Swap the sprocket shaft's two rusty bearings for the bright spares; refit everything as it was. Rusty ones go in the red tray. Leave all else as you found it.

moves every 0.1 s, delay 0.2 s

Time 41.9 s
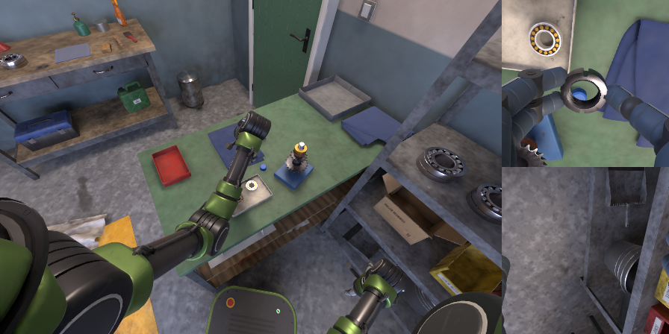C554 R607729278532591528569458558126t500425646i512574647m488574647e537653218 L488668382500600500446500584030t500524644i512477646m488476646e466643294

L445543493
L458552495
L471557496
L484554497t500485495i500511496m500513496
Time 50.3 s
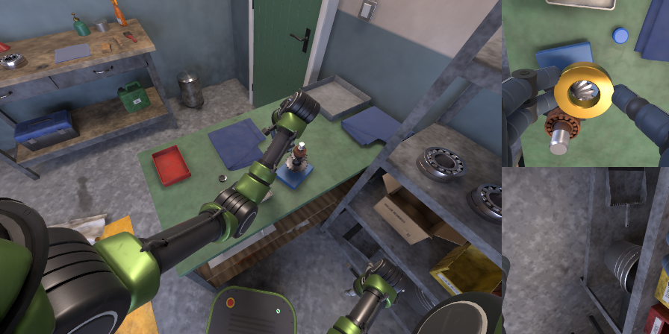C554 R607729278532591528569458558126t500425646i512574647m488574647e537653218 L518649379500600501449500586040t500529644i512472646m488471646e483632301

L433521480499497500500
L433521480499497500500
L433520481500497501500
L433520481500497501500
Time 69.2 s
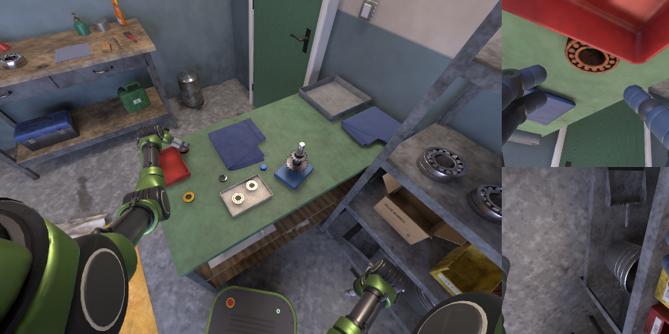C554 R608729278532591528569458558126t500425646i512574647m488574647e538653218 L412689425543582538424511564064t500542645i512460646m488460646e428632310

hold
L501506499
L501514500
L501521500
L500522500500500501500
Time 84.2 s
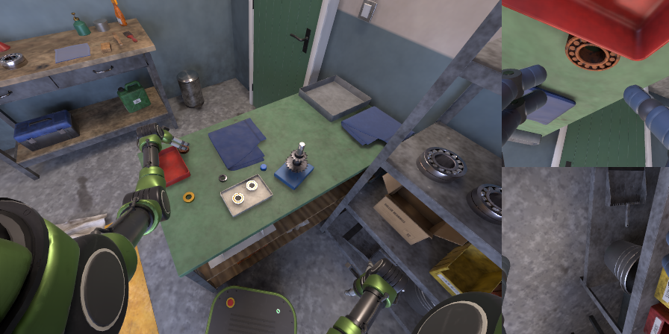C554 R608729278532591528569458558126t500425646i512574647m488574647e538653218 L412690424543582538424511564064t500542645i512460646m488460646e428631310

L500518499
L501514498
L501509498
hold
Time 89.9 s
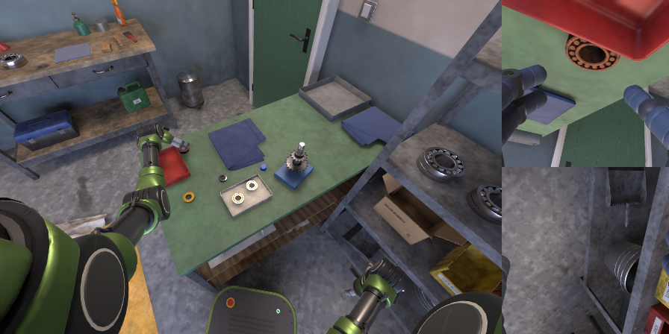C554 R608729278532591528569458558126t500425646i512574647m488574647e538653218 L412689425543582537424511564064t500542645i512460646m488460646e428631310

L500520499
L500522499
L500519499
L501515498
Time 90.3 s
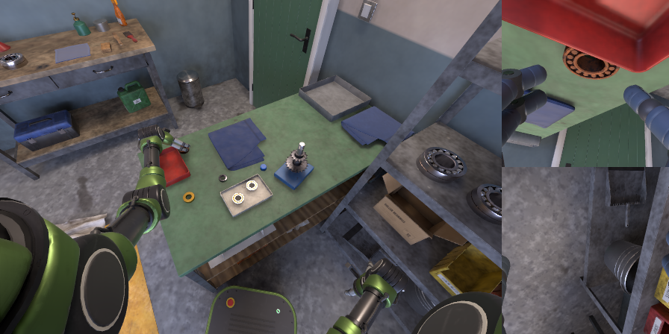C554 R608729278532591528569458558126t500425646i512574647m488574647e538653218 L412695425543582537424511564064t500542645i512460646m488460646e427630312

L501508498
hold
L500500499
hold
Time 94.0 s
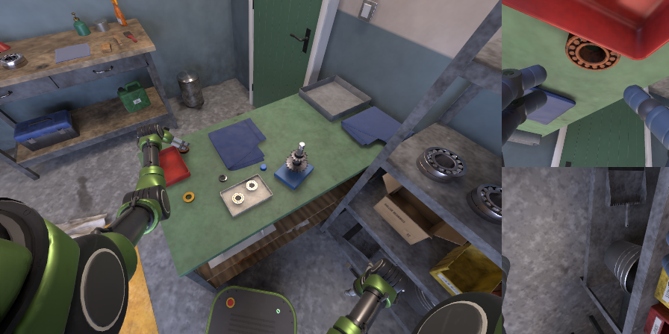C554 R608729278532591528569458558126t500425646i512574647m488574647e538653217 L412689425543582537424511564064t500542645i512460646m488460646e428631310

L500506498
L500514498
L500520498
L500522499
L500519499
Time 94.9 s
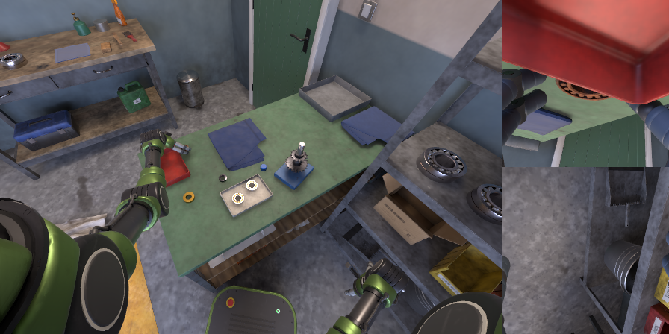C554 R608729278532591528569458558126t500425646i512574647m488574647e538653217 L412699424543582537424511564064t500542645i512460646m488460646e427630312

hold
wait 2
L500489499
L500479499
L500471499
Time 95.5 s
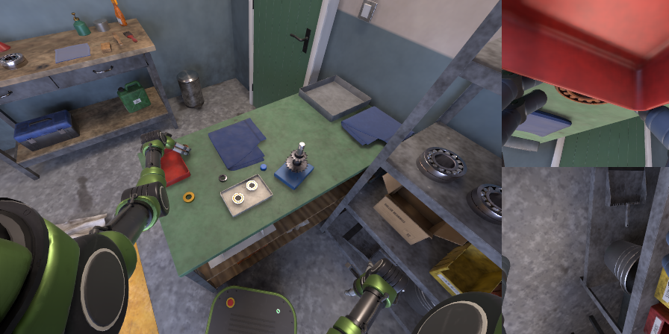C554 R608729278532591528569458558126t500425646i512574647m488574647e538653218 L412698424543582538424511564064t500542645i512460646m488460646e427630312

L501472498
L501479499
L501488499
hold
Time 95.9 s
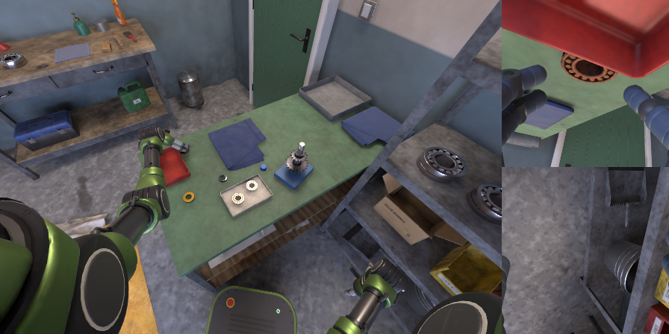C554 R608729278532591528569458558126t500425646i512574647m488574647e538653218 L412691424543582538424511564064t500542645i512460646m488460646e428632310

hold
hold
L500507499
L501514499
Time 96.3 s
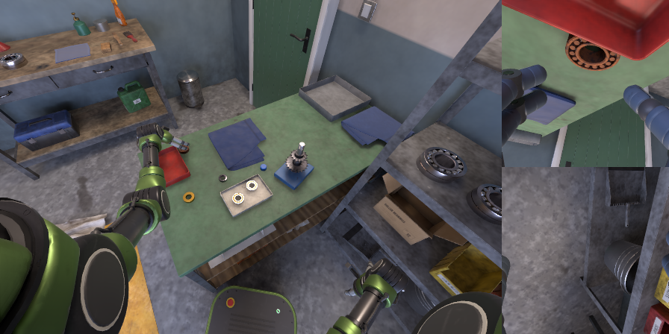C554 R608729278532591528569458558126t500425646i512574647m488574647e538653218 L412689424543582538424511564064t500542645i512460646m488460646e428632310

L501520499
L501521499
L500519499
L500515499
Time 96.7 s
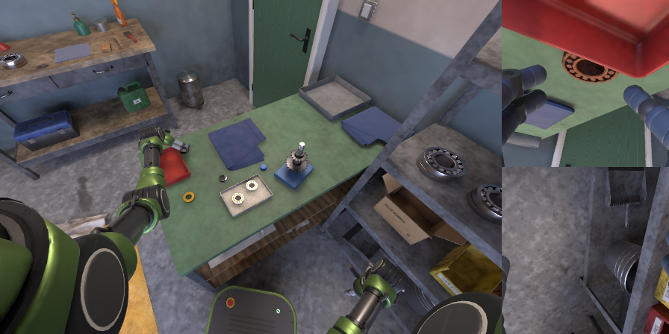C554 R608729278532591528569458558126t500425646i512574647m488574647e538653218 L412696425543582537424511564064t500542645i512460646m488460646e427631311

hold
hold
L501500499
hold
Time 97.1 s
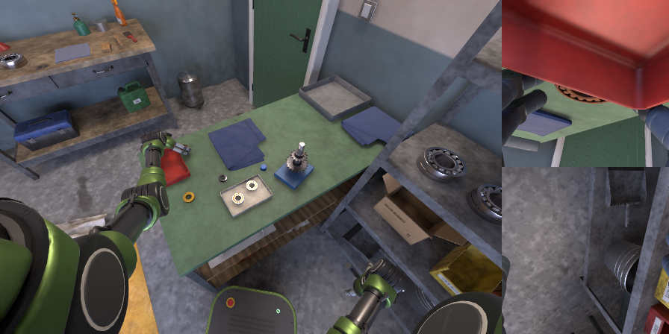C554 R608729278532591528569458558126t500425646i512574647m488574647e538653218 L412699425543582538424511564064t500542645i512460646m488460646e427629312

hold
L500489499
L500479499
L500471499
L501472498
L501479498
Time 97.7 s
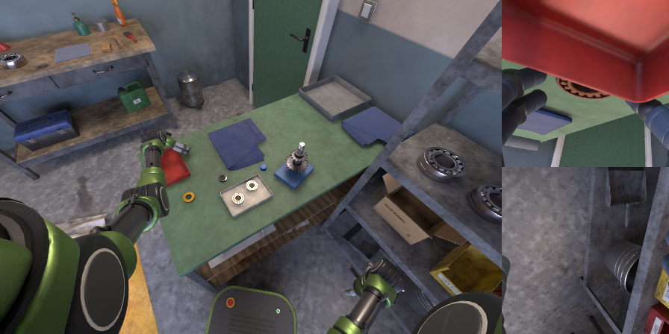C554 R608729278532591528569458558126t500425646i512574647m488574647e538653217 L412695425543582538424511564064t500542645i512460646m488460646e427631311

hold
hold
hold
hold
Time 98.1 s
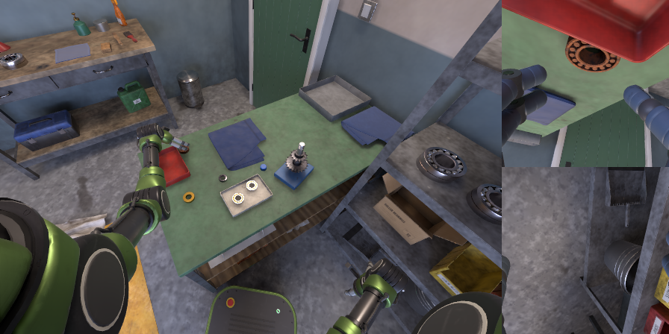C554 R608729278532591528569458558126t500425646i512574647m488574647e538653218 L412689424543582538424511564064t500542645i512460646m488460646e428632310

L500506499
L500514499
L501520499
L501522500
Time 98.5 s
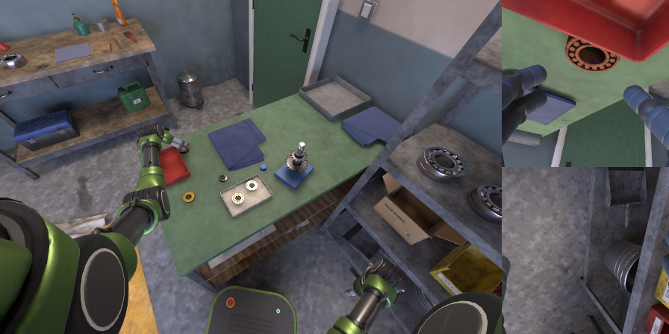C554 R608729278532591528569458558126t500425646i512574647m488574647e538653218 L412692425543582537424511564064t500542645i512460646m488460646e427631311

L501519499
L500515499
hold
L500503499
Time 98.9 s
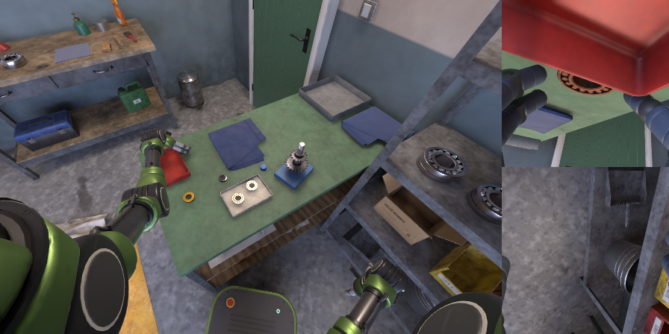C554 R608729278532591528569458558126t500425646i512574647m488574647e538653217 L412698425543582537424511564064t500542645i512460646m488460646e427630312

hold
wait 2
L501489499
L501479499
L500471499
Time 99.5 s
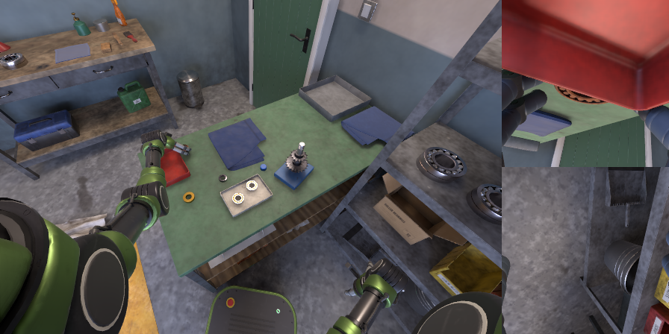C554 R608729278532591528569458558126t500425646i512574647m488574647e538653218 L412699425543582538424511564064t500542645i512460646m488460646e427630312

L500472498
L500479498
hold
hold
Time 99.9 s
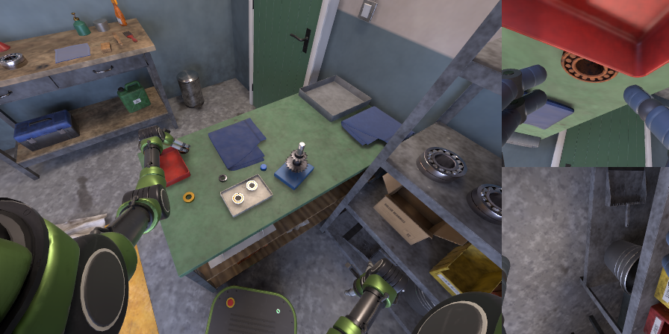C554 R608729278532591528569458558126t500425646i512574647m488574647e538653218 L412691425543582538424511564064t500542645i512460646m488460646e428631310

hold
hold
L501506499
L501514500
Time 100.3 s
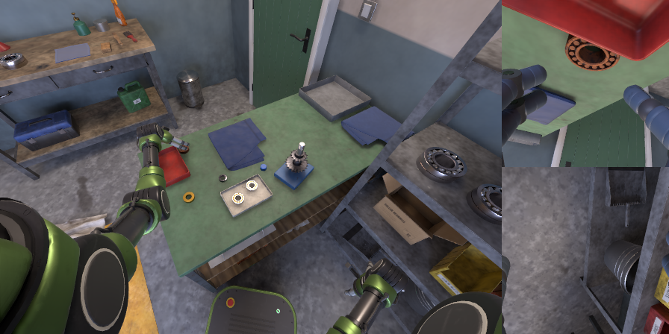C554 R608729278532591528569458558126t500425646i512574647m488574647e538653218 L412689425543582538424511564064t500542645i512460646m488460646e428632310

L501520500
L501522500
L501519499
L501515498
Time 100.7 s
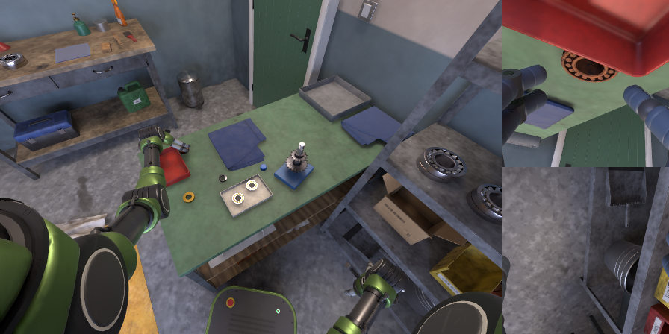C554 R608729278532591528569458558126t500425646i512574647m488574647e538653218 L412696425543582537424511564064t500542645i512460646m488460646e427630312

L501508498501500500500
hold
L500500499
hold
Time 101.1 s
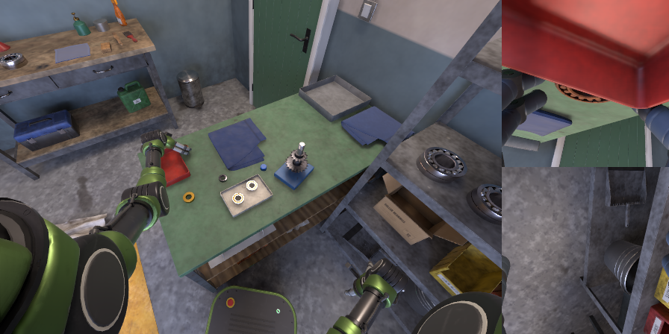C554 R608729278532591528569458558126t500425646i512574647m488574647e538653218 L413699425544582538424511564064t500542645i512460646m488460646e427630312

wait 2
L500489499
L500479499
L500471499
L501472498
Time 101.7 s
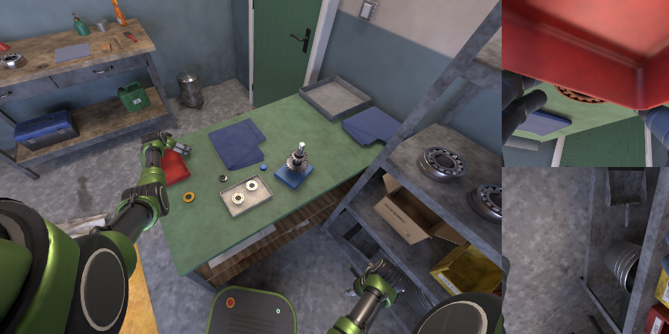C554 R608729278532591528569458558126t500425646i512574647m488574647e538653217 L412698425543582538424510564064t500542645i512460646m488460646e427630312

L501479498
L501488499
hold
hold
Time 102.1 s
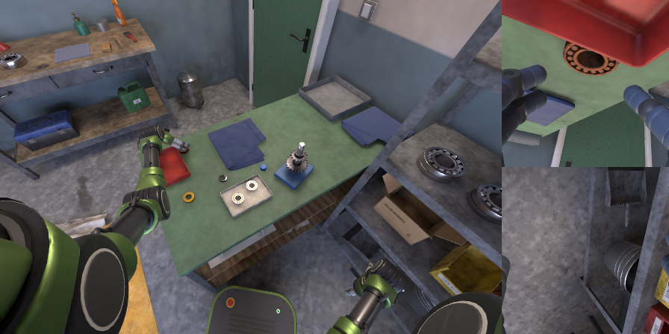C554 R608729278532591528569458558126t500425646i512574647m488574647e538653218 L412689425543582538424510564064t500542645i512460646m488460646e428632310

hold
hold
L500506498
L500514498
L500520498
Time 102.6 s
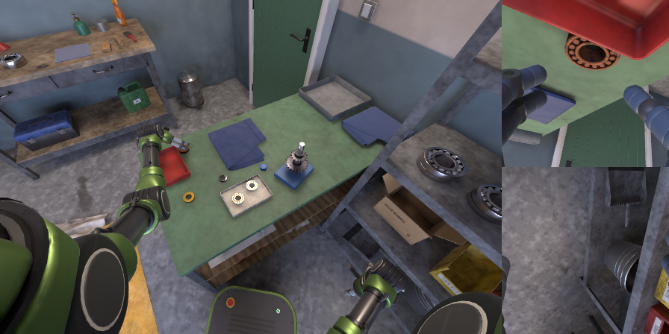C554 R608729278532591528569458558126t500425646i512574647m488574647e538653218 L412689425543582538424511564064t500542645i512460646m488460646e428632310

L500522499
L500519499
L500514499
L500508498
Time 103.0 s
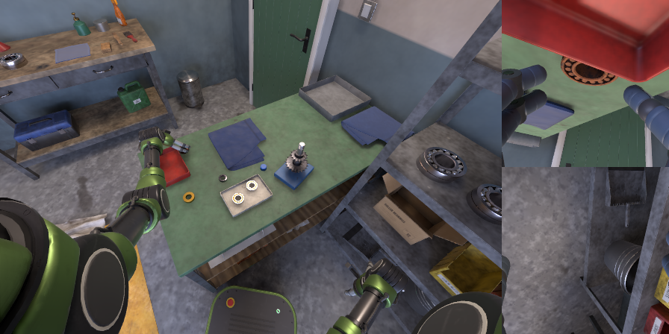C554 R608729278532591528569458558126t500425646i512574647m488574647e538653218 L412697425544582538424511564064t500542645i512460646m488460646e427630311

hold
hold
hold
L501489499
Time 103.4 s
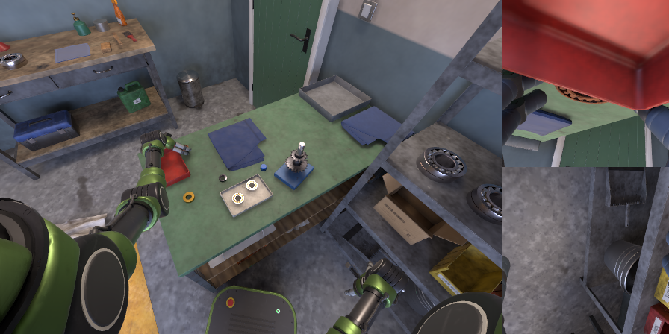C554 R608729278532591528569458558126t500425646i512574647m488574647e538653218 L412699424543582538424511564064t500542645i512460646m488460646e427630312

L501479499
L501472499
L501472499
L501479499
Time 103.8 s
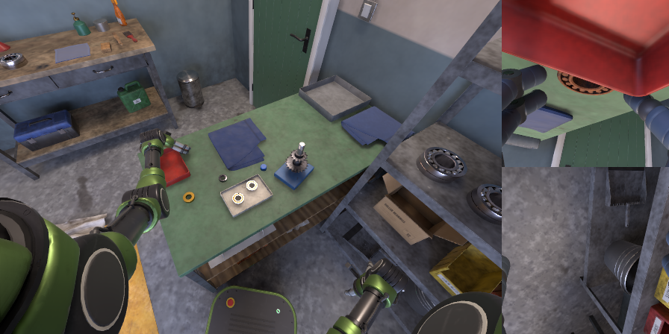C554 R608729278532591528569458558126t500425646i512574647m488574647e538653218 L412693424543582538424510564064t500542645i512460646m488460646e427631311

hold
hold
L500498499
hold
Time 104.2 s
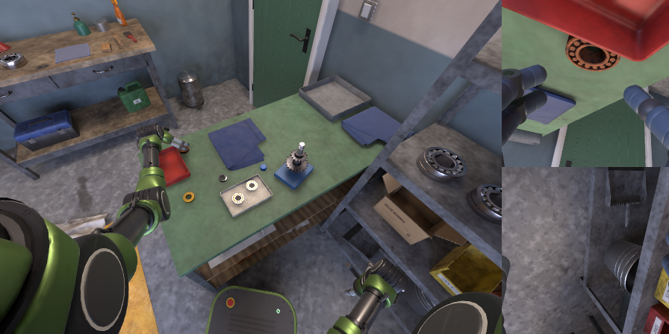C554 R608729278532591528569458558126t500425646i512574647m488574647e538653218 L412689424543582538424510564064t500542645i512460646m488460646e428632310

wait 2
L500506499
L500514499499499500500
L500520499
L501522500
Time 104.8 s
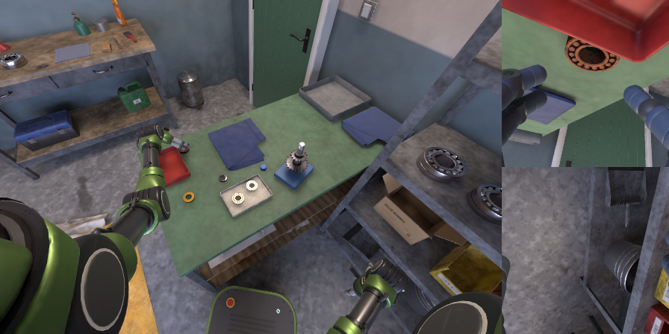C554 R608729278532591528569458558126t500425646i512574647m488574647e538653218 L412691424543582538424511564064t500542645i512460646m488460646e427631310

L501519499
L501515499
hold
L500503499
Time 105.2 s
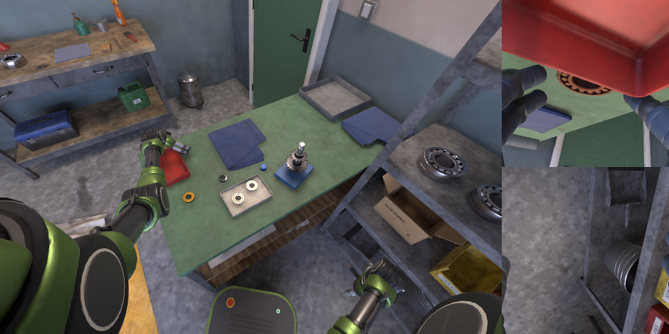C554 R608729278532591528569458558126t500425646i512574647m488574647e538653217 L412698424543582537424511563064t500542645i512460646m488460646e427630312

hold
hold
hold
L500489499
L500479499t500500501
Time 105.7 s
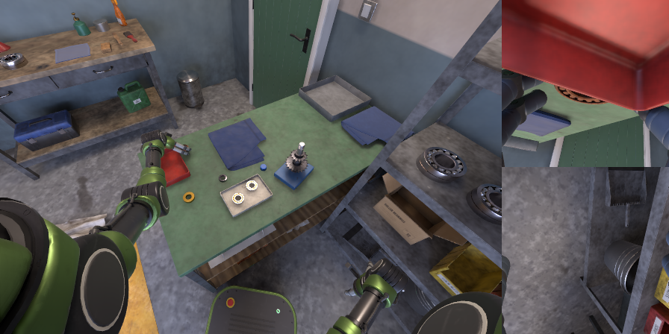C554 R608729278532591528569458558126t500425646i512574647m488574647e538653218 L412699425543582538423511563064t500541645i512460646m488460646e427629313

L500471499
L501472498
L501479498
L501488499t500500499
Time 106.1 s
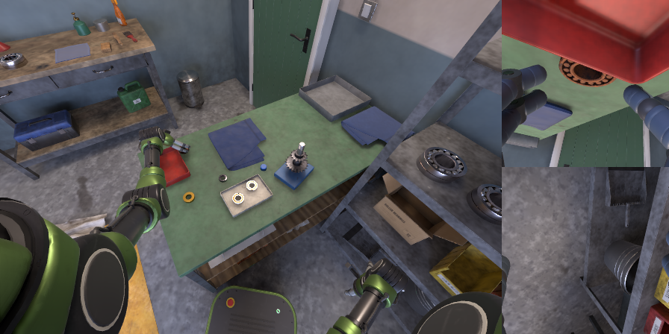C554 R608729278532591528569458558126t500425646i512574647m488574647e538653218 L412691424543582538423511563064t500542646i512460646m488460646e428631311

hold
hold
hold
hold
L500506499
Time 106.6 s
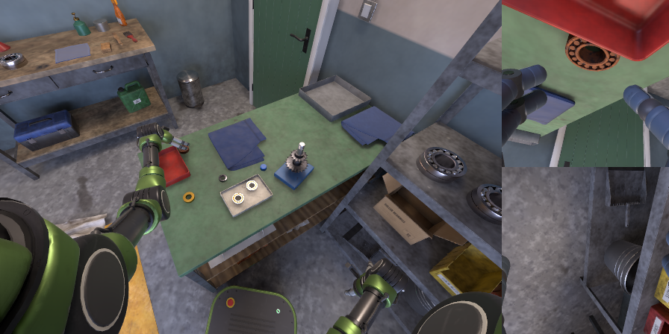C554 R608729278532591528569458558126t500425646i512574647m488574647e538653217 L412689425543582538423511563064t500542645i512460646m488460646e428632310

L500514499501501500500
L501520499
L501522499
L501519499500500500500
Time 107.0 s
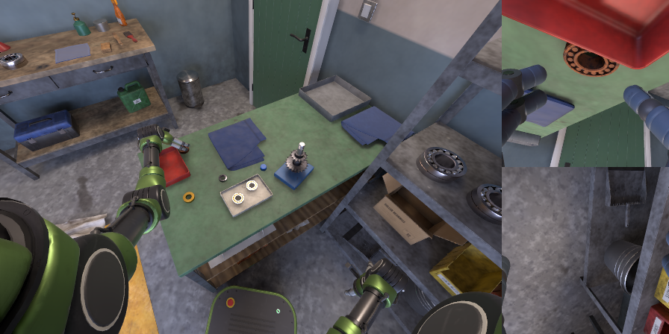C554 R608729278532591528569458558126t500425646i512574647m488574647e538653218 L412693425543582538424511564064t500542645i512460646m488460646e427631311

L500515498
hold
hold
hold
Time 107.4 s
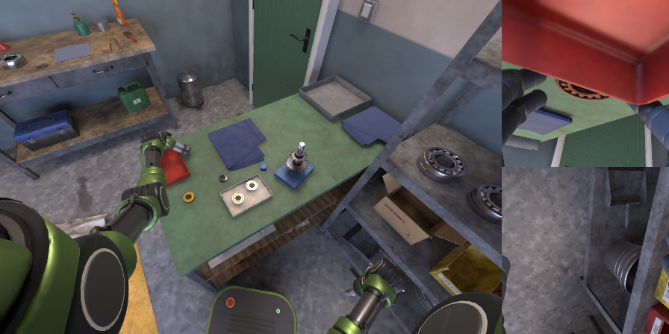C554 R608729278532591528569458558126t500425646i512574647m488574647e538653218 L412699424544582537424511564064t500541645i512460646m488460646e427630312

hold
L501489499
L501479499t500500501
L501472500
L501472499
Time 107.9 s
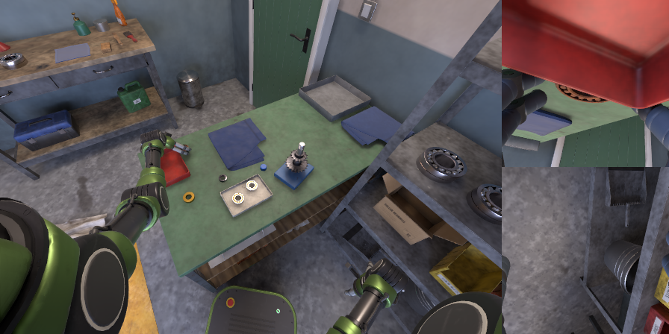C554 R608729278532591528569458558126t500425646i512574647m488574647e538653217 L412696424543582538424511564064t500542645i512460646m488460646e427630311

L501479499
hold
hold
L500498499
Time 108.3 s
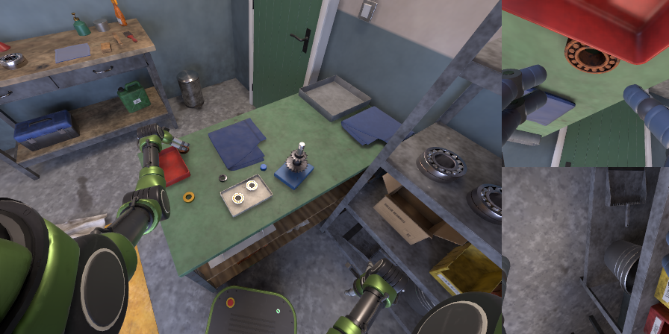C554 R608729278532591528569458558126t500425646i512574647m488574647e538653218 L412689425543582538424511564064t500542646i512460646m488460646e428631310

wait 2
L500506499
L500514499
L500520498
L500522499
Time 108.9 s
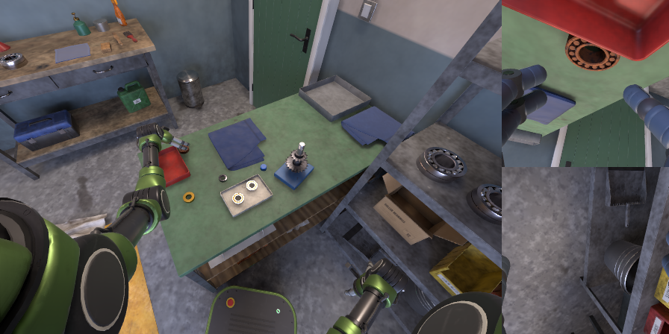C554 R608729278532591528569458558126t500425646i512574647m488574647e538653218 L412690425543582537424511564064t500542646i512460646m488460646e427631311

L500519499
L501515499
L501508498
hold
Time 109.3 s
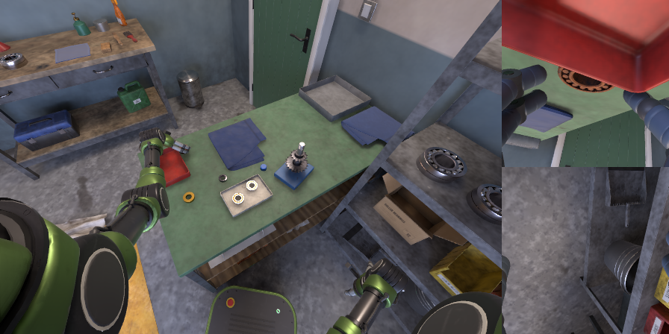C554 R608729278532591528569458558126t500425646i512574647m488574647e538653218 L412697425544582537424511564064t500542646i512460646m488460646e427630312

hold
L500490499t500500499
L500480499
L500472499
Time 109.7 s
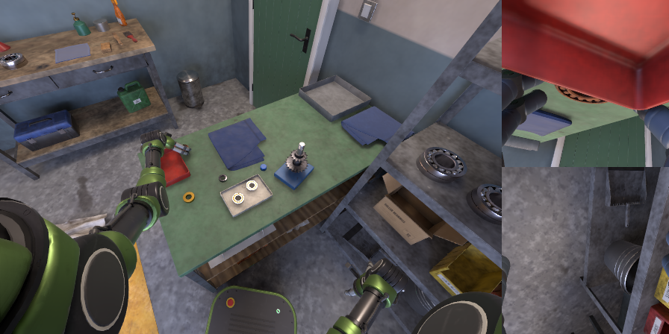C554 R608729278532591528569458558126t500425646i512574647m488574647e538653218 L412699425543582538424511564064t500542646i512460646m488460646e427630312

L501472498
L501479498
hold
hold
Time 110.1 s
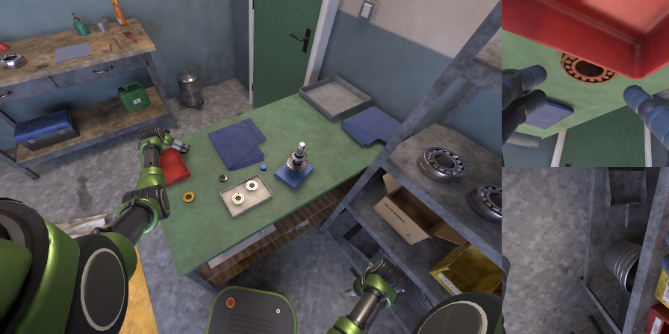C554 R608729278532591528569458558126t500425646i512574647m488574647e538653218 L412691424543582538424511564064t500541645i512460646m488460646e428632310

hold
hold
L501506500
L501513500
